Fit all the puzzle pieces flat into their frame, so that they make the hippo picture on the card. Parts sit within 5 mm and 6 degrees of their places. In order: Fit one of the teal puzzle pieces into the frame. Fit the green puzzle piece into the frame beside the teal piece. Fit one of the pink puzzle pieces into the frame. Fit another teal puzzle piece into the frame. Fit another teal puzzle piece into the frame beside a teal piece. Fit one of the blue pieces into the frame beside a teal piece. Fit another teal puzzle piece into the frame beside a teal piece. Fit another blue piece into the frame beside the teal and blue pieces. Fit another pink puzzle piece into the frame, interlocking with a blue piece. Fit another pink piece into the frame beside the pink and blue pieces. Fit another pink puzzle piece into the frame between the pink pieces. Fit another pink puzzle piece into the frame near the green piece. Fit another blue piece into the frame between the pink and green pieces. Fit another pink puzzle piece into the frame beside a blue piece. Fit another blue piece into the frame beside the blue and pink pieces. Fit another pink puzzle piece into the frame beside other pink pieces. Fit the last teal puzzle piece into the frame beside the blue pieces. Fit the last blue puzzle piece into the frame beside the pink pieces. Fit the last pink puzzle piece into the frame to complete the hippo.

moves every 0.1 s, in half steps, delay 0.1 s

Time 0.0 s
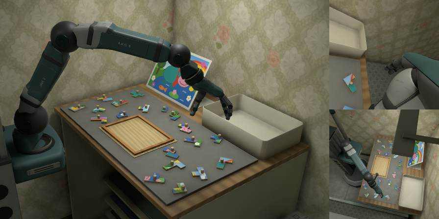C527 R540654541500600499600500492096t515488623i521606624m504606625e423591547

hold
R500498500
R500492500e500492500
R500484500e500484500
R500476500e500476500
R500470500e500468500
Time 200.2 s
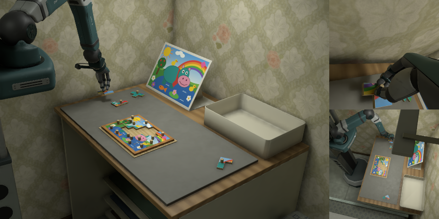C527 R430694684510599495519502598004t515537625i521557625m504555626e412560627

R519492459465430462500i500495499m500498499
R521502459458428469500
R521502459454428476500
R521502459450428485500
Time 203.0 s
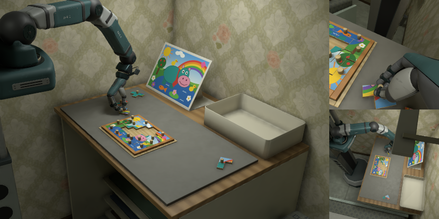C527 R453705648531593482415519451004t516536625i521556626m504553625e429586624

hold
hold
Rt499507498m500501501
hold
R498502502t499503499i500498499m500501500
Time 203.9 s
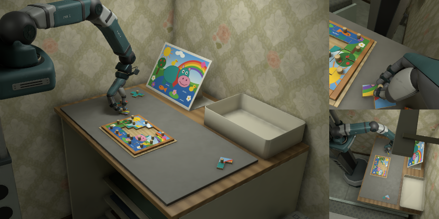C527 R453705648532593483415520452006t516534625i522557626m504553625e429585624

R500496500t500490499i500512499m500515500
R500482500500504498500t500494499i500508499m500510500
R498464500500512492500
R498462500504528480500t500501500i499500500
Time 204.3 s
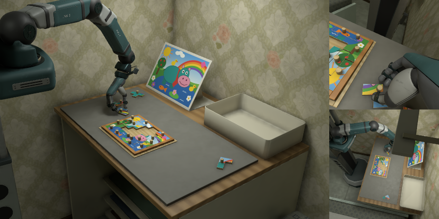C527 R453703649533593483414521453028t516525624i522568625m504568625e428583624

R498476502509550465500
R498490502517566459500m500499500
R500498502525572458500i500499500
R500500500530572463500
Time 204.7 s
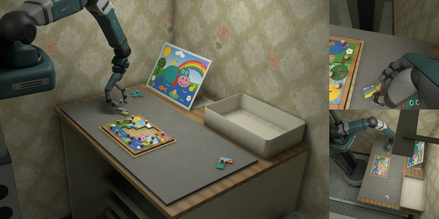C527 R452698649546585475411544486027t516526624i521568625m504568625e427570623

R502500498536570467500
R502500498541570472500
R502498498544572477500
R502498500546572483500
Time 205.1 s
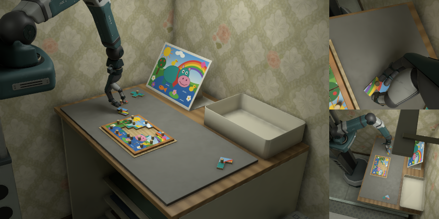C527 R453698649552580470434560545026t516526624i521567625m504567625e426560620

R502498500548572488500
R502498500548572496500
R504498499547572502500
R507498497545572508500
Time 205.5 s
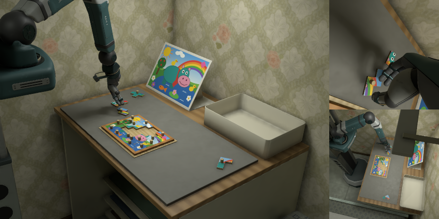C527 R453697649542586472477540589026t516526624i521567625m504567625e427555618

R505498497544572515500
R505500497543572521500
R507504495537570526500
R507512495529560527500
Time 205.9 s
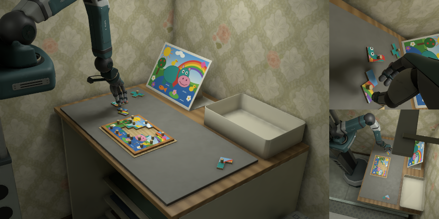C527 R453697649516598488534506594026t516526624i521567625m504567625e431557616

R507520497522544521500
R504520499514528513500
hold
R500502498
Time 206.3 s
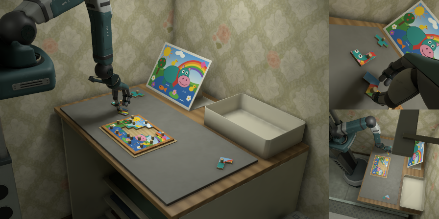C527 R454701649500600499559500580026t516526625i521567625m504567625e434561616

hold
R500500498500500500500
R500502498503508505500t499505500i500496501m500496501
R498508498508520510500
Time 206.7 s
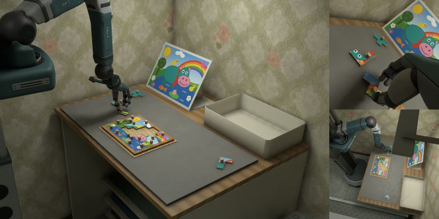C527 R454701648500600500560500580026t516526624i521567625m504567625e434561616

R498514498510520510500t500505500i500495500m500495500
R500518498507512508500t500505500i500493500m500494500
R502516500502506502500t500505500i500493500m500494500
R500512500t500505500i500494500m500495500
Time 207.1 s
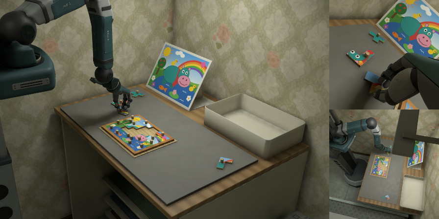C527 R453705648494600505569501572011t515533625i521559626m504560626e435564616

R500506500t500505500i500493500m500494500
R500502498500500500500t500500499i500497500m500494500
Ri500498499m500494500
Rt500504499i500494498m501499499
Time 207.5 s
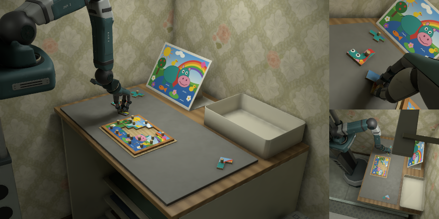C527 R453705648494600505569500572006t515534625i521556627m504554626e435565616

Rt501508499i500493498
R500486500i500494499
R503462497t501506499i499495499
R517450479500504498500i499495498m500499499
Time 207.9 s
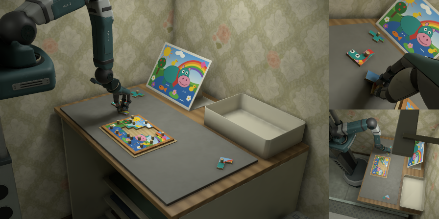C527 R454702648494600505570500572004t515536625i522555627m505554625e435561615

R537454449498512498500
R555468426497516497500
R563486413495518497500
R566498410495520497500
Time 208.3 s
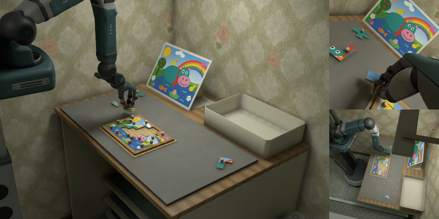C527 R462695636496600505576500565004t515536625i521555626m504554625e439555608

R568500408495522497500t502506498m500499500
R569500406495522497500i500494498
R567500406495520497500
R567504408495520497500
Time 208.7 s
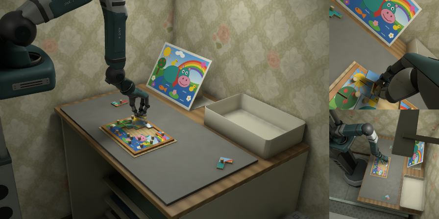C527 R477695617498600502585501552004t515536625i522555626m504554625e449554596

R563510413495520497500
R549520433496514499500
R524530466
R506528489
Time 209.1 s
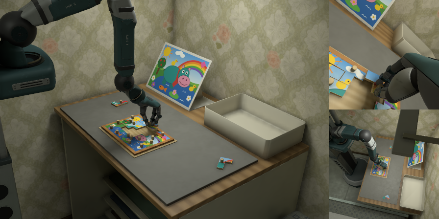C527 R488698601499600499591501542004t515536624i522555626m504554625e457556584

hold
R501502496500500498500
R500500498
R500500500500500500500
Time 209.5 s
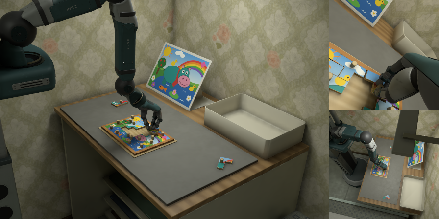C527 R488701600500600499591500542004t515536624i522555626m504554625e459560583

hold
hold
hold
R500500500504506499500
R498502498509510498500
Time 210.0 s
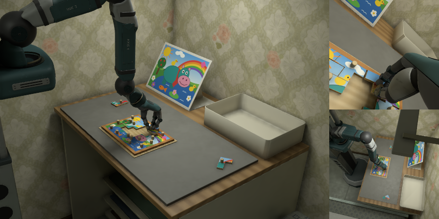C527 R488701601500600499591501542004t515536624i522555626m504554625e459560583

R498506498507508497500
R500510500
R500512500
R500512500
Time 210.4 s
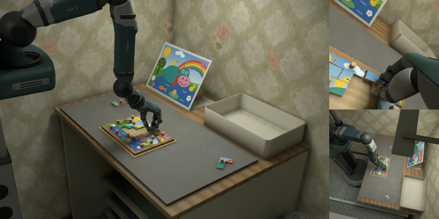C527 R488702601501600503593498537004t515536624i522555626m504554625e459562583

R504510499
R506506499
R504504499
hold
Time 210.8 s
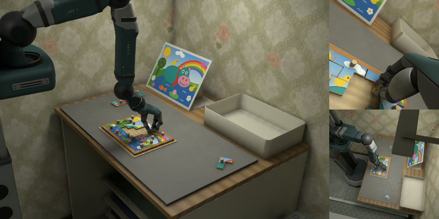C527 R489704600501600503593498537004t515536625i522555626m504554625e460564583

hold
R500502500500500498500t502505499i499496499m499500500
R500502498503500497500t501502500i500499500m499500500
Rt500499500i500501500m500501500
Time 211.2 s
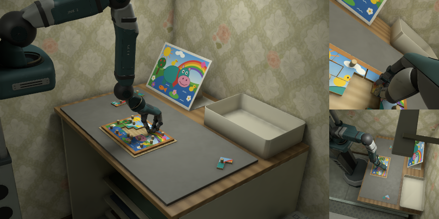C527 R489704600502600503593497537004t515535625i522555626m504554625e460564583

R500500500t500497500i500503500m501504500
R500498500500500500500t500495500i500505500m501506500
R500492502t500488499i500516500m500512500
R497476514500496500500t500493499i499511499m500511500
